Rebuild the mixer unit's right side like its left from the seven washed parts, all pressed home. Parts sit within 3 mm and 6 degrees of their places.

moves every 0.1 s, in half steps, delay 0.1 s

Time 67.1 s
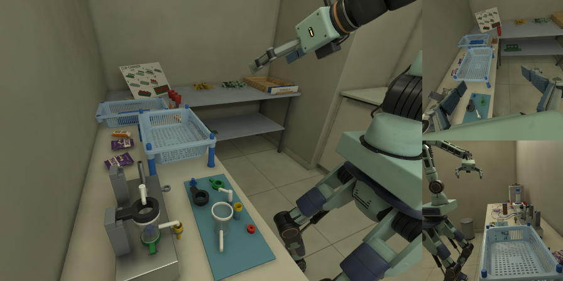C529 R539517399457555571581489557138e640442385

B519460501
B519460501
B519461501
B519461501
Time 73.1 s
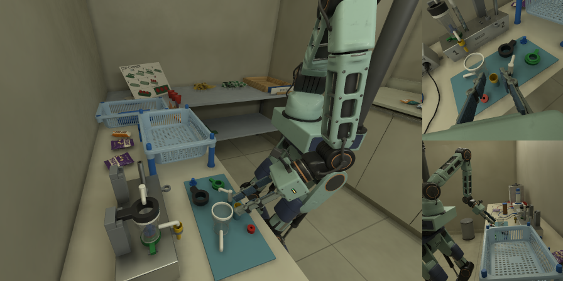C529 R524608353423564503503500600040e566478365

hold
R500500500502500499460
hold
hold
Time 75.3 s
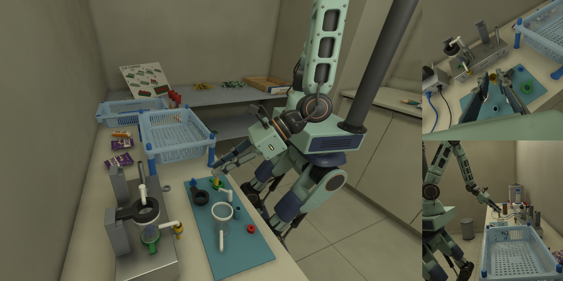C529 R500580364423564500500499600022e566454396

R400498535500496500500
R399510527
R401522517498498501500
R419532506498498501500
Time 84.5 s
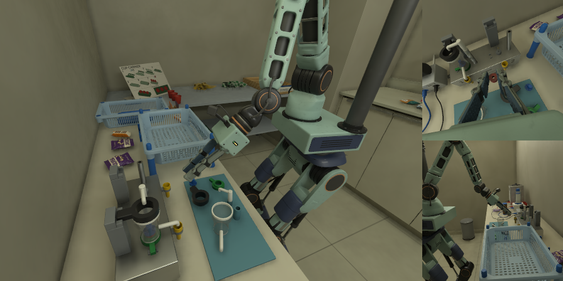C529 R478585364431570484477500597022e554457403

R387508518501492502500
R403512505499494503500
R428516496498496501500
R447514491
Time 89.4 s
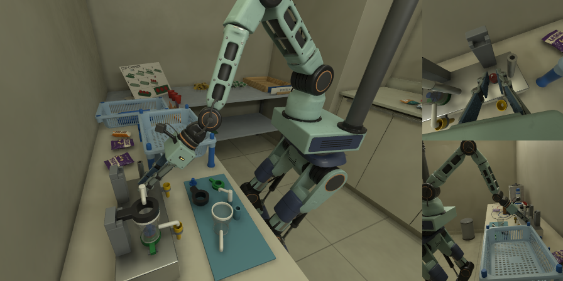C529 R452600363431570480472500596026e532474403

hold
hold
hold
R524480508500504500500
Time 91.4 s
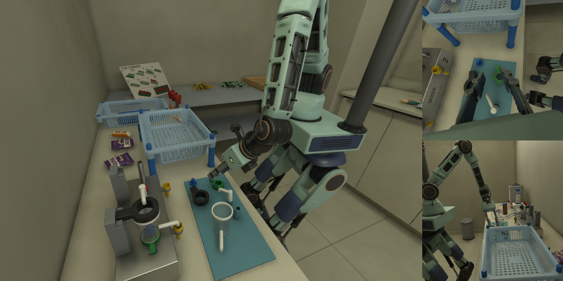C529 R511608386463581546578500562044e551469383

R504528509499508498500
R500516504
R501506502
hold
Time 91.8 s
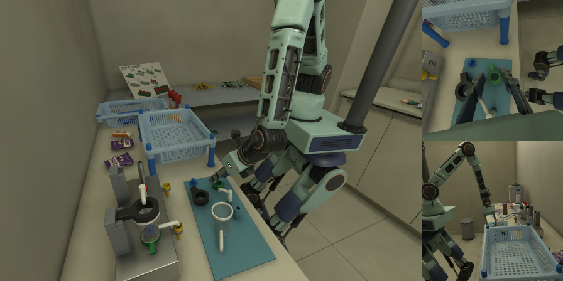C529 R511611386465581547580500560044e549472382

hold
hold
R498512505500498500500
R495524510499496498500
R495526508
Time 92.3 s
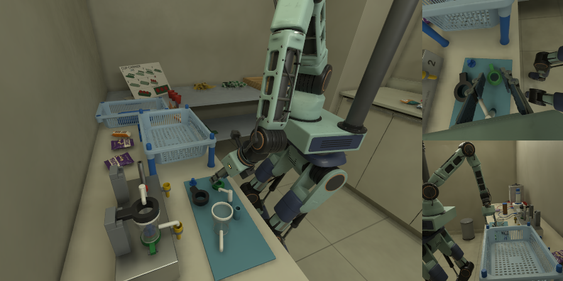C529 R510614388464581546579500562044e548474381

R498520505
R500512500
hold
R500500500
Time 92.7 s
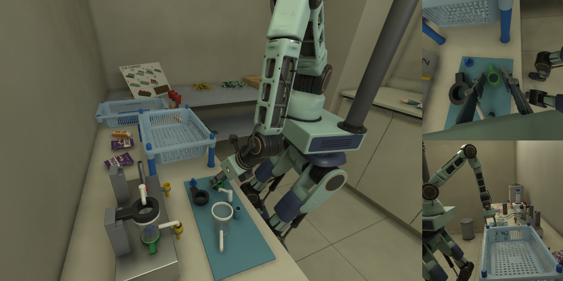C529 R510616388464581546579500562044e547476380

R500500500500500500460
R500500500500500500490
R500500500500500500460
R500500500500500500464
hold
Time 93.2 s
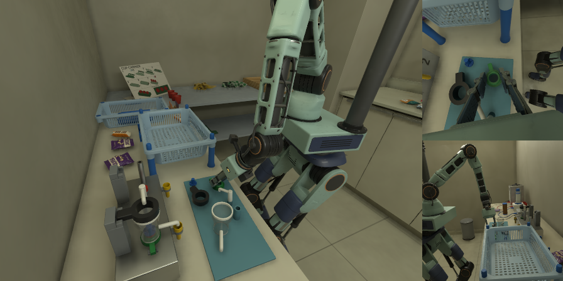C529 R510616388464581546579500562035e547476380

hold
hold
hold
hold
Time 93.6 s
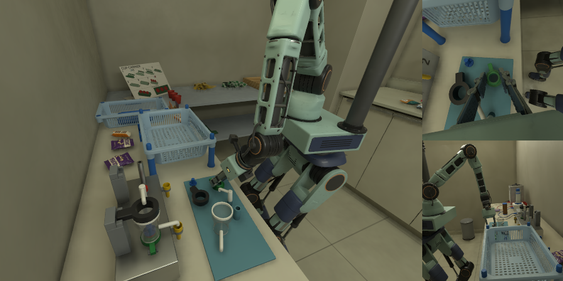C529 R510616388464581546579500562034e547476380

hold
R497472499500492500500
R492446497500482500500
R484438493500468500500
R476446492503458501500
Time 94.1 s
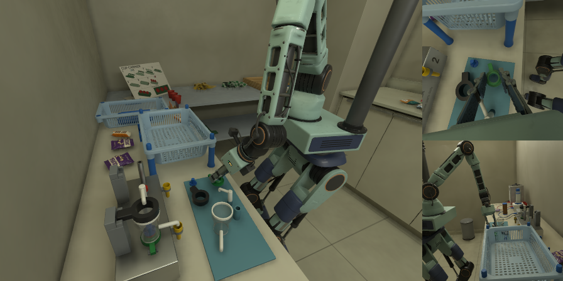C529 R508606387457581539567500575034e551468385

R470456490503452501500
R469464486500452500500
R469468486500452500500
R467472487500450500500
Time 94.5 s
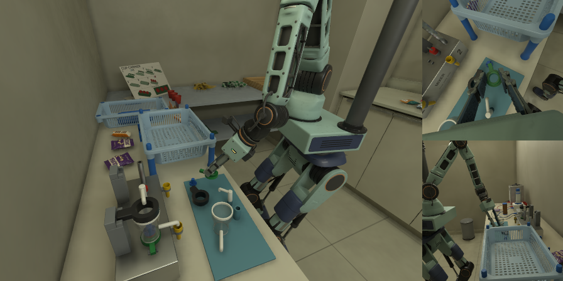C529 R502599385447581524540499592034e557460393

R469476486498450501500
R469478486498450501500
R469480486501452502500
R469482486501452502500
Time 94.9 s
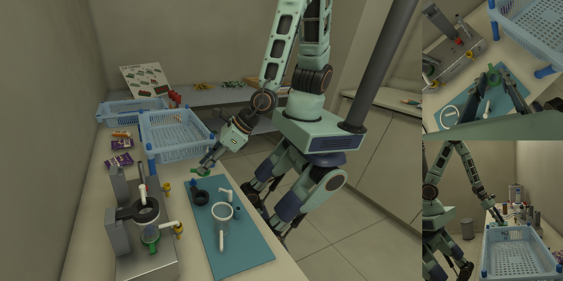C529 R495594382441581503504500600034e558455401

R470482488500450500500
R472482487499450498500
R472484487498452501500
R471486486498450501500e461500586
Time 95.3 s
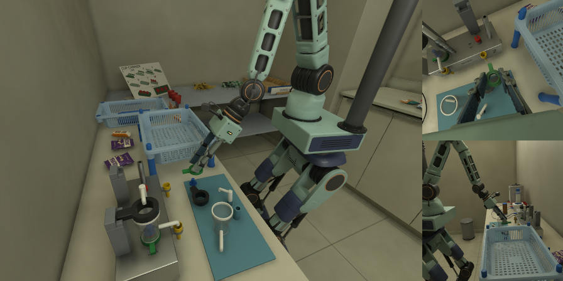C529 R488590379445581480464499593034e555453413

R473488487500456500500e456506597
R475488490500462500500e458514600
R476488488498462501500e458520602
R472488487496458501500e460528606
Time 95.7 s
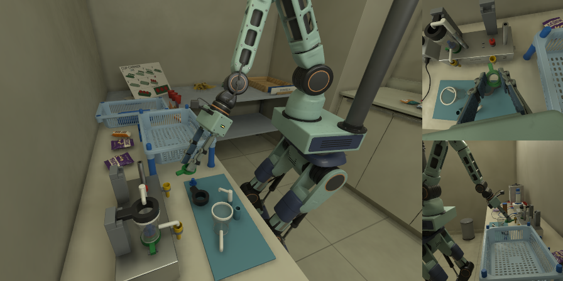C529 R484588377453582467441499581034e546455433

R468488489498454501500e460536601
R467488487498452501500
R467488487498452501500
R467492487498452501500
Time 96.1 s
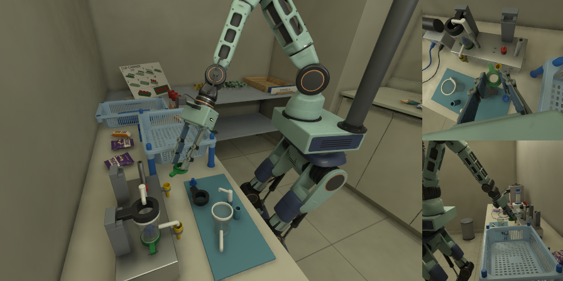C529 R477586374468581452417500556034e539462450

R465494488500450500500
R464496486500450500500
R464498484500450500500
R462500485500452500500
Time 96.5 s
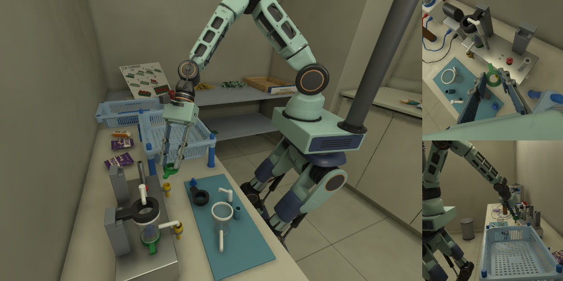C529 R468585371491581443401500516034e530471451

R459502484500454500500
R456504481501452502500
R454508481501454502500
R454512481500462500500
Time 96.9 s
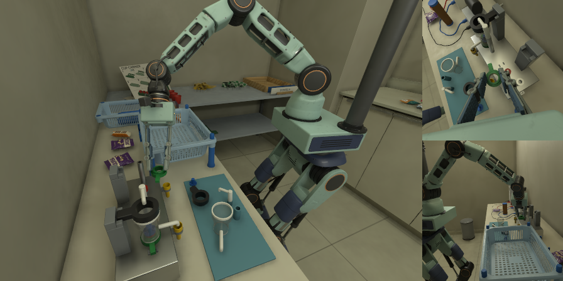C529 R459586367511581443402500481034e519481441

R457514484500472500500
R467512487499486503500e473540459
R477508490e485522472
R487504494
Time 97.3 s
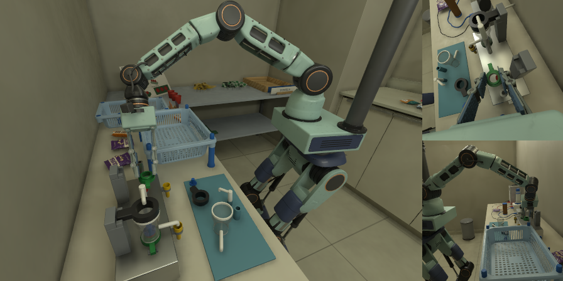C529 R452588364516581444404500472034e513491433

hold
R499500503500500500500
hold
R500500500
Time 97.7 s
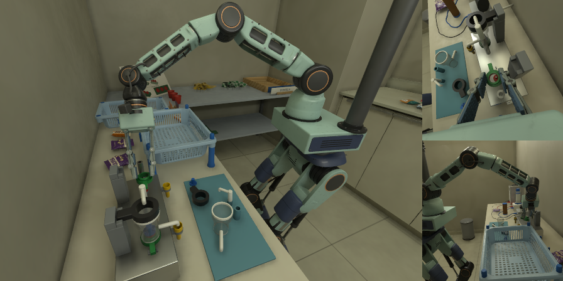C529 R452588364516581444404500472034e513491433

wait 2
R499502498502500499500
R497508493509498501500
R495514487514498503500
R496516484515498505500
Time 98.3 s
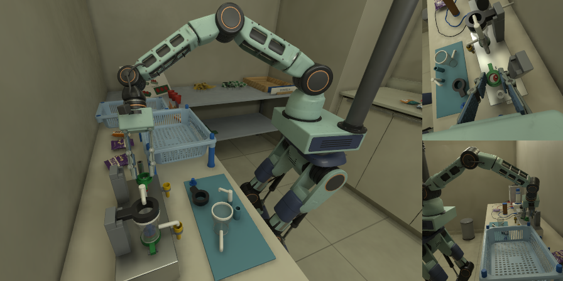C529 R452589363516583447404500471034e513492428

R498516490516498507500
R500514494510498505500
R501510497505498502500e505498474
R501506502
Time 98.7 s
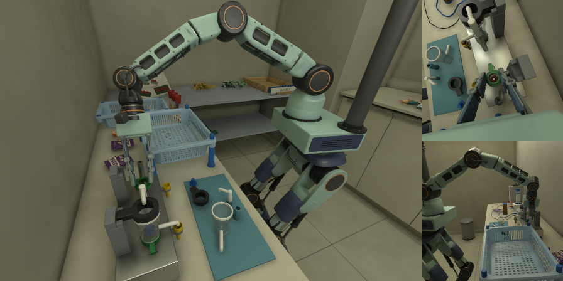C529 R451592361514588455405500470034e514491421

hold
hold
R500500500
hold
